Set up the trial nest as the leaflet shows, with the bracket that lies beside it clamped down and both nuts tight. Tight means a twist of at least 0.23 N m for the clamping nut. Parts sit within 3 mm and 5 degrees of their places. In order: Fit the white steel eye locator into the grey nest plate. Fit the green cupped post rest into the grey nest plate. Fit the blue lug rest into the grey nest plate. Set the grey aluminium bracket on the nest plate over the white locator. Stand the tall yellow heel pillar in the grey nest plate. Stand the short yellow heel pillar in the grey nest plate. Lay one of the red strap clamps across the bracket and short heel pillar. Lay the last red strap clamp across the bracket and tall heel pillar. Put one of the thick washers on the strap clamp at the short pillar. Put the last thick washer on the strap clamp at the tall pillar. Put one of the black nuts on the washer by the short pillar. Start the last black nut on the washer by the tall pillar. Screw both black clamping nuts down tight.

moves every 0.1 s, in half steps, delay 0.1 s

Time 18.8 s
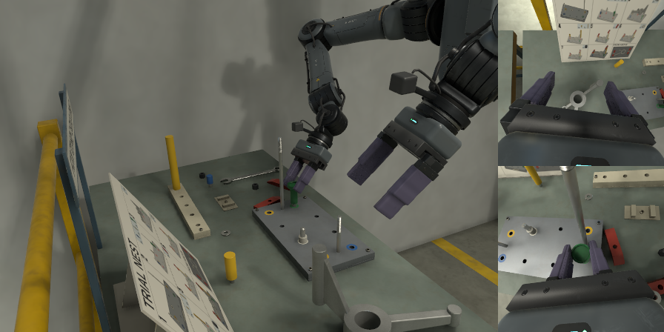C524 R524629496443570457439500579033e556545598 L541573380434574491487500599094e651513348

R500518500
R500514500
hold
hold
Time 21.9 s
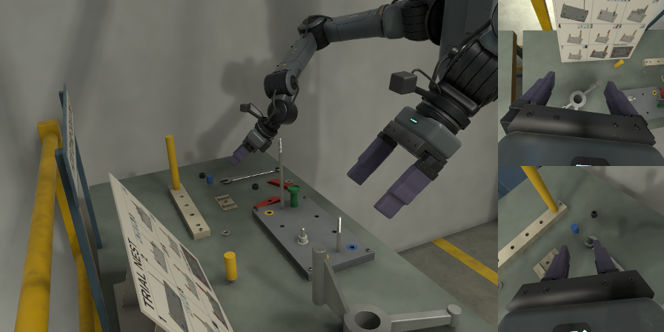C524 R481625544430570516523500597045e555541599 L541573380434574491487500599094e651513348

R427512498499484502500
R453518498500488500500
R473520500
R490514499
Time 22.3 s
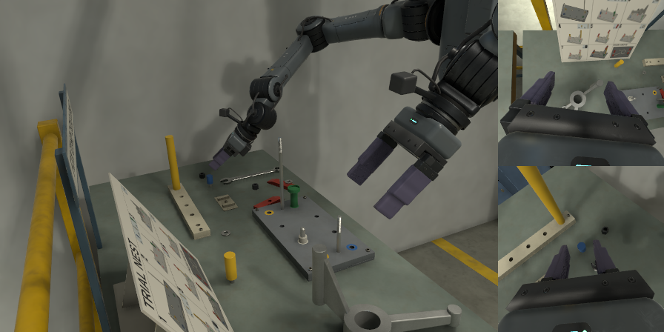C524 R467629545429569510514500599045e553541597 L541573380434574491487500599094e651513348

hold
hold
R500500500
R498502499
R491514501
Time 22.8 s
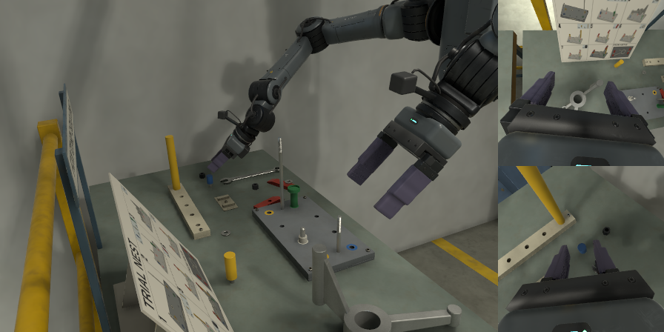C524 R467630545429569510514500599045e553542596 L541573380434574491487500599094e651513348

R483528501
R481532500499500502500
R483530501
R486528504
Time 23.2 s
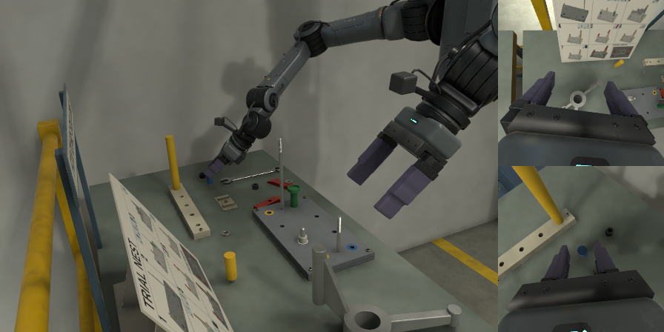C524 R463636545428569509513500599045e551545593 L541573380434574491487500599094e651513348

R487522500
R492512500
hold
hold
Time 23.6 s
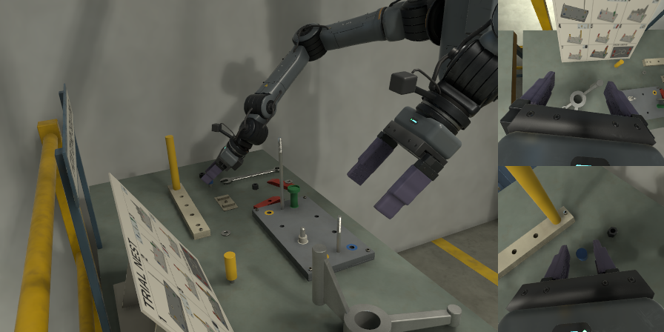C524 R461639545428569509514501599045e550547590 L541573380434574491487500599094e651513348

R502500501500498500460
R500500500500500500460
R500500500500500500460
hold
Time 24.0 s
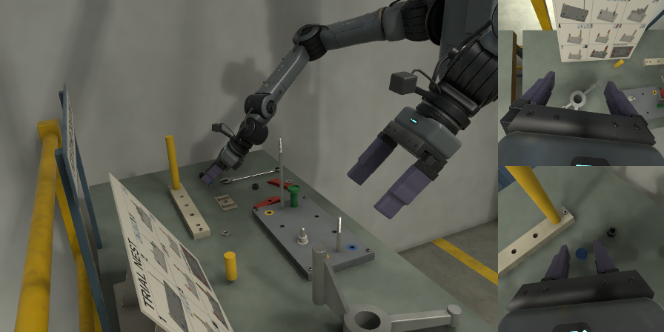C524 R461639545428569509513501599044e550547591 L541573380434574491487500599094e651513348

R500500500500500500463
hold
hold
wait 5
R501478498
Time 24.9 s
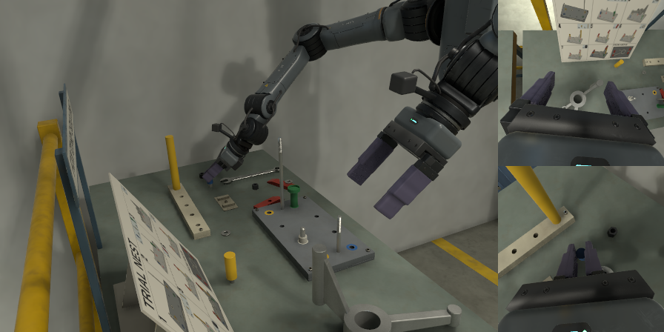C524 R461640545428569509513501599018e550547590 L541573380434574491487500599094e651513348

R503454497501498498500e503472516
R512430487502494494500
R525412474501490490500
R534408465500486487500
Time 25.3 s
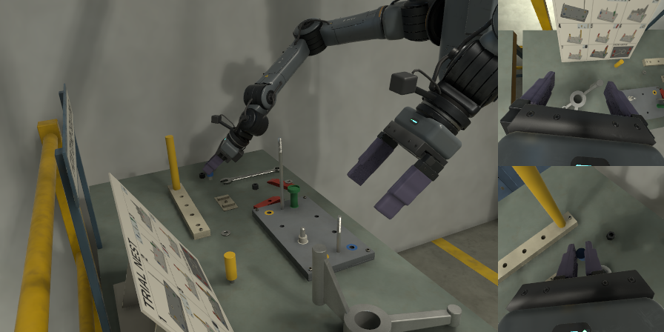C524 R462630544429570508511500599018e551542593 L541573380434574491487500599094e651513348

R538410459500484485500
R540410458500484485500
R538408457500484485500
R538408457502482486500
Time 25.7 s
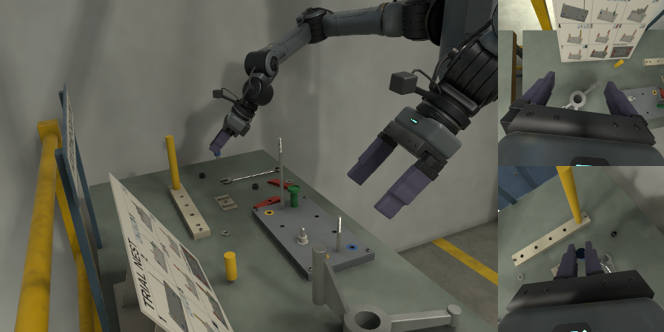C524 R471610535436577500499499600018e553535597 L541573380434574491487500599094e651513348

R541410456503482484500e490460486
R544412453501484484500e487458481
R547416450500484485500e487462481 Le497496501
R556430442502482488500e486458477
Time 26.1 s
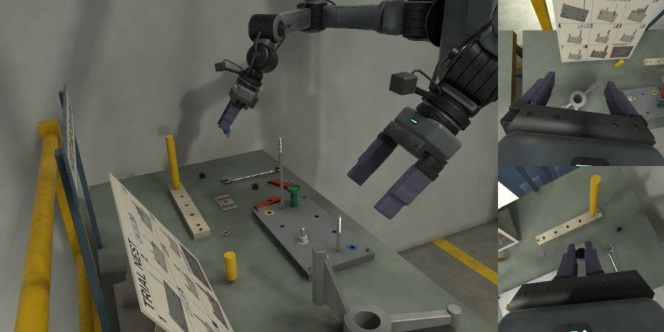C524 R480590526445583493486499599018e552526596 L541573380434574491487500599094e651514348

R563448432501480490500e486450472
R572468424500480492500e487442467
R575484421501482496500e487438460
R575494421501482498500e489438455
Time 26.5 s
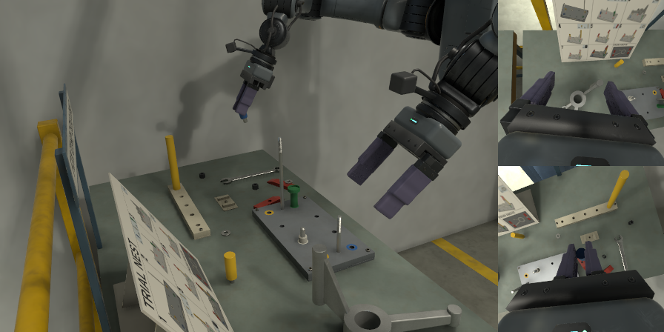C524 R494578511453587486471500596018e549516590 L541573380434574491487500599094e651513348

R576498419501482498500e486446450
R575500421501482498500e483464447
R575500421498482499500e482476442
R573502420497484501500
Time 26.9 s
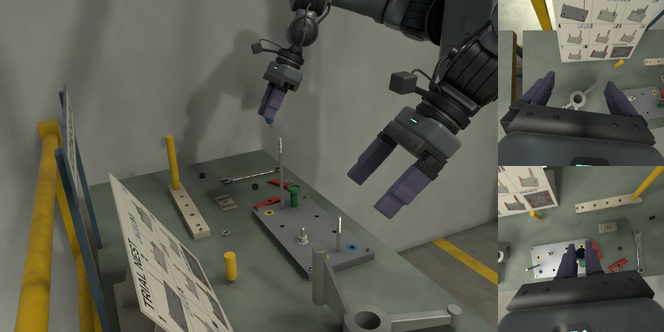C524 R511578493456587480459500591018e546504579 L541573380434574491487500599094e651513348

R573508420497482501500
R570522423497482503500
R567538427496482507500
R559556432493480508500e479522433
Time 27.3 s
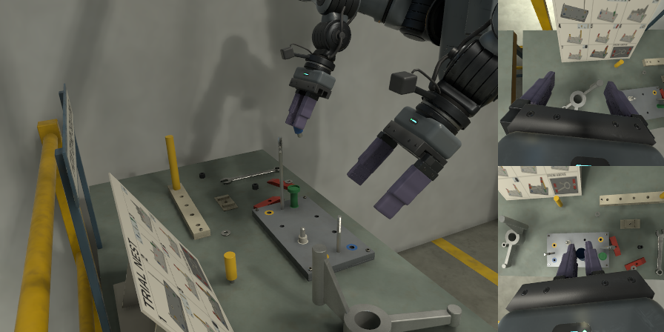C524 R527580476457586473447500585018e541502564 L541573380434574491487500599094e651513348

R549572442491480510500e480536442
R545582451489482509500e479564454
R541586454488482511500e479584460
R540586454488484511500e485582462
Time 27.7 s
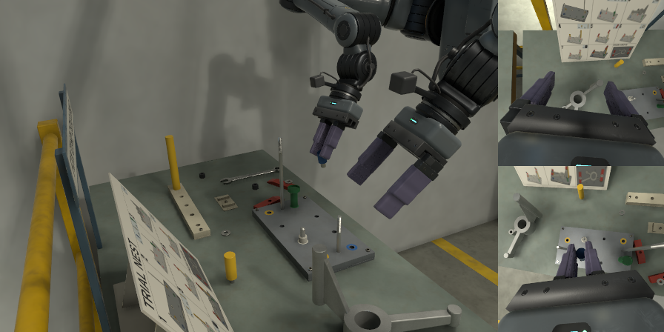C524 R539595463456581462435501576018e536511550 L541573380434574491487500599094e651513348

R540586454490484512500
R539588456490482512500
R536586457488482511500e498572485
R529578467491486510500e502550480
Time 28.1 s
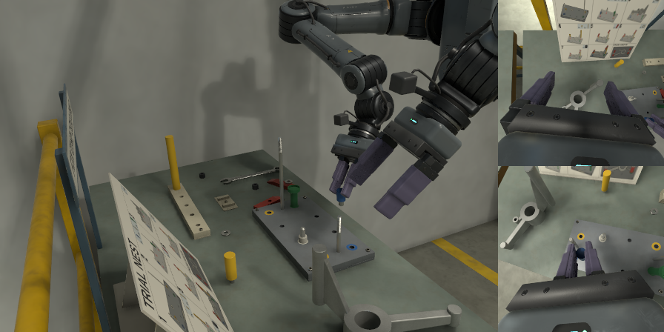C524 R548614452455574450426501567018e534529541 L541573380434574491487500599094e651513348

R520568477494490506500
R509552486
R501538496499498502500
R497520501
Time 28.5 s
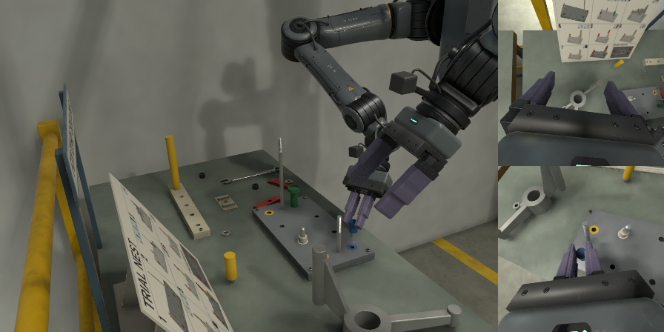C524 R553630446456569443421500561018e535538535 L541573380434574491487500599094e651513348

hold
hold
hold
R497504495
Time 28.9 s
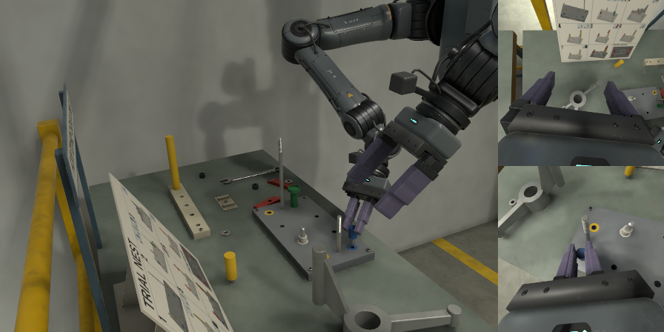C524 R553632446456569443421500561018e535538534 L541573380434574491487500599094e651513348

R495510488
R497510491
R499508497
R499508502
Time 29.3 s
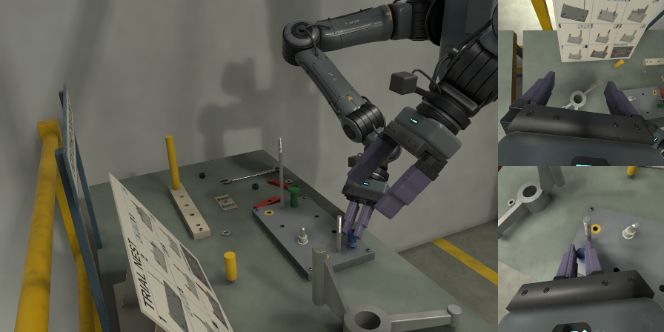C524 R552634444456569443421500561018e535539533 L541573380434574491487500599094e651513348

R500508500
hold
R500502500
hold
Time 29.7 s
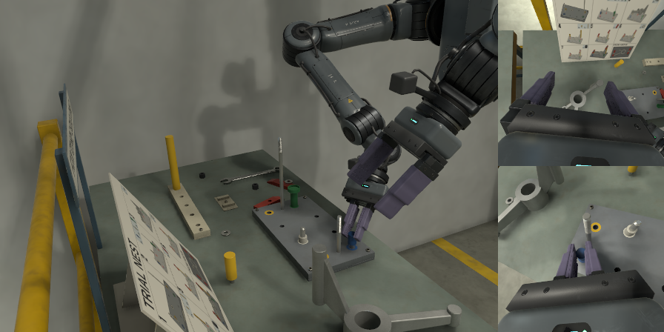C524 R552635444456569443421500561018e536540532 L541573380434574491487500599094e651513348

hold
R500510500
R500518500e501516503
R500514500
hold
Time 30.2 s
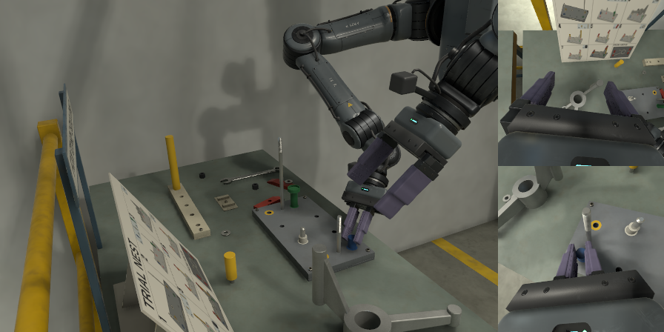C524 R552638444456569443421500561018e536542532 L541573380434574491487500599094e651513348

hold
R500500500500500500513
hold
hold
hold
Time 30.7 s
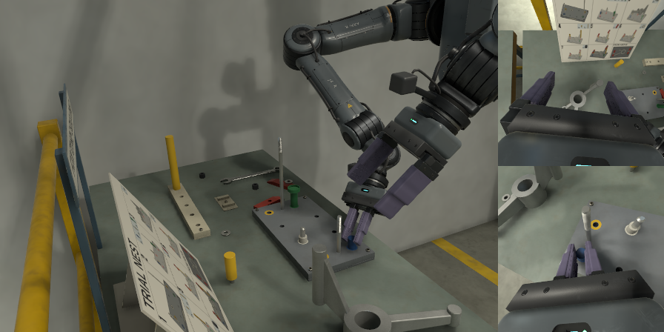C524 R552638444456569443421500561018e536542532 L541573380434574491487500599094e651513348

hold
hold
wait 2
R501476503 L522500511
R502450507 L542504521499502502500
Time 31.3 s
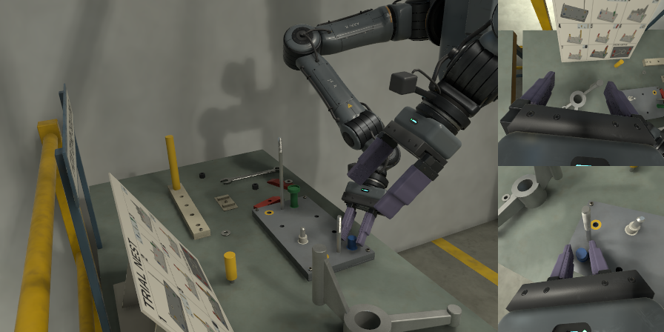C524 R552637444456569443421500561031e536542532 L542573380434574491487500599094e651513348

R500426513500498500500 L545532522
R493410515500496500500 L538564518501502503500
R474404515500494500500 L522588511501502504500
R459404517502492501500 L511602505499502504500e506540495
